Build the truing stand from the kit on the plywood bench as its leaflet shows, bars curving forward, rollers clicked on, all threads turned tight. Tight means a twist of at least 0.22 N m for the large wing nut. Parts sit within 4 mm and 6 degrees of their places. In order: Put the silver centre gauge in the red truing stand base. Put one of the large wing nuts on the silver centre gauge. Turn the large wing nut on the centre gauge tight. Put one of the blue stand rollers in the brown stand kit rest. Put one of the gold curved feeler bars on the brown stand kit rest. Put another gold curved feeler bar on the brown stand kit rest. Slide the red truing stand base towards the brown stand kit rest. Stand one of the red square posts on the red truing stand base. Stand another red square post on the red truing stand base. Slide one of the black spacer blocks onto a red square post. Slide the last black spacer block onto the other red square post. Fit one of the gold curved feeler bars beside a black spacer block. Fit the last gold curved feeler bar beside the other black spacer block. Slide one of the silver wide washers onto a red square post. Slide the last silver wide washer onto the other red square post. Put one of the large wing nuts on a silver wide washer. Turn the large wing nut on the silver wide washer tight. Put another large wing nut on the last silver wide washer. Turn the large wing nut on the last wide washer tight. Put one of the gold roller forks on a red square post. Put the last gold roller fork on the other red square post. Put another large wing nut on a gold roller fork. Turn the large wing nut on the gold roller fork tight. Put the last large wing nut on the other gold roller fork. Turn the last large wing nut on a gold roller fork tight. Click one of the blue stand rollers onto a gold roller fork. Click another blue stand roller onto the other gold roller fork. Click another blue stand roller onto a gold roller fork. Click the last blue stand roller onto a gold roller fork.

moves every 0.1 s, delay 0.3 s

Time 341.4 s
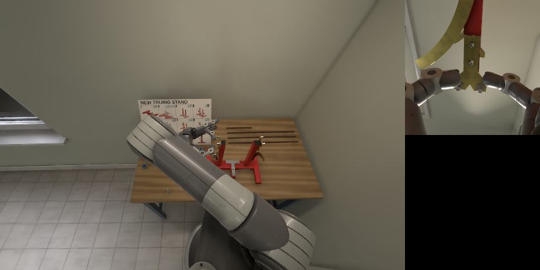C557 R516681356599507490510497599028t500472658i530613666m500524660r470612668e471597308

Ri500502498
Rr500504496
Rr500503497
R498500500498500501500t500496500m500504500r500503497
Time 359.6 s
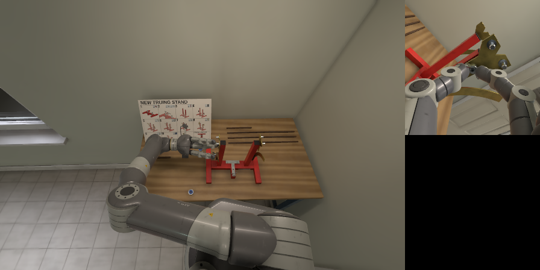C557 R516684355600500499499423436008t500483678i530623658m500514677r470626656e453628274

R493500500454500500500
R492500501446500500500t500500498m500501501
R492500501446500500500
R494500500447500500500
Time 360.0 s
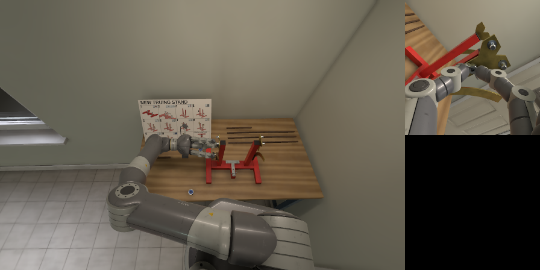C557 R516684355600500499500415447007t500483678i530623658m500514677r470626656e453626276

R496500500449500500500
R498500500449501500500
R499500500449501500500
R500500500449500501500
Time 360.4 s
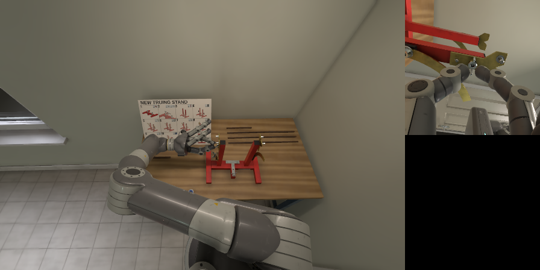C557 R512684355600500499500404526007t500483676i530623658m500514678r470626656e455617284

R501500500449500501500
R501500500450501500500
R500500500451501500500e509490515
R500500500451500500500
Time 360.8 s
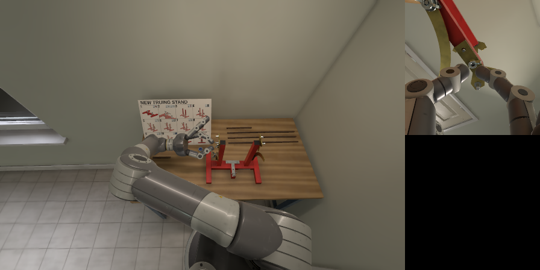C557 R511684355600500499501450587008t500483676i530623658m500514678r470626656e458611290

R501500500451500500500
R501500499451500500500
R503500500450500500500
R506500500456500500500e509492514
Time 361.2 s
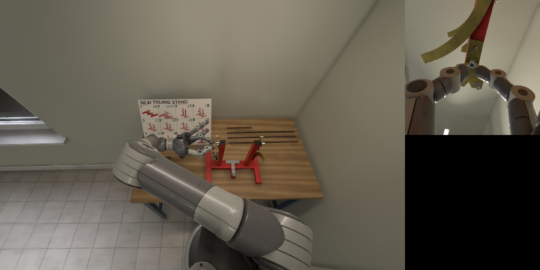C557 R511684355600500499501525597008t500483676i530623658m500514678r470626656e462607296

R512500500475500500500e510491514
R514500500499500500500
R509500499525501500500
R502499500542500500500
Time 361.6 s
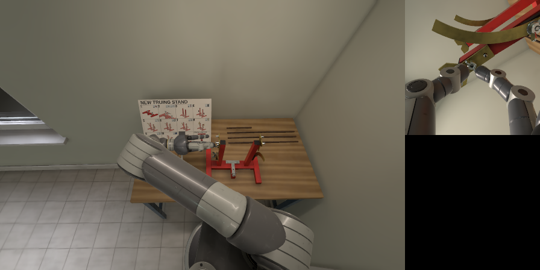C557 R513684355600500499500583556008t500483676i530623658m500514678r470626656e465604301

R501500500548500500500t500502500
R501501500550500500500t500503501
R501501500550500500500t500504501
R501500500549500500500t500504500
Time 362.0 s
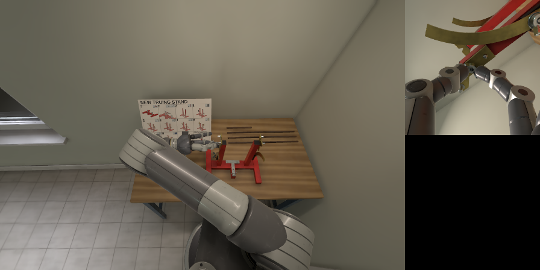C557 R516684355600500499501565576009t500482676i530623658m500514678r470626656e465603302

R501500500549500500500
R501500500549500500500t500502498
R501500500549500500500t500501497m500498499
R501500500551500499500t500499497m500497499
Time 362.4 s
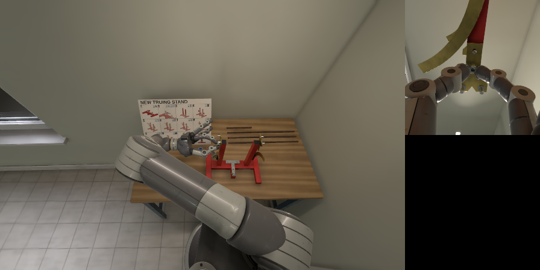C557 R516684355600500499501494600008t500484677i530623658m500515678r470626656e463605298

R500500500551500499500t500498497m500496498
R500500500551499500500t500498499m500496499
R500500499552499500500t500499500
R500500499552500500500
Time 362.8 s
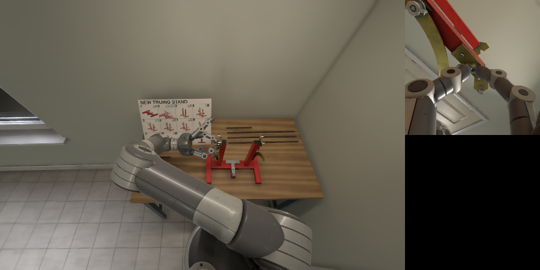C557 R517684355600500498501427568008t500484675i530623658m500515678r470626656e460609293

R501500500553500500500
R501500500554500500500e494514485
R500500499547500500500
R500501500526499500500t500504503m500499500
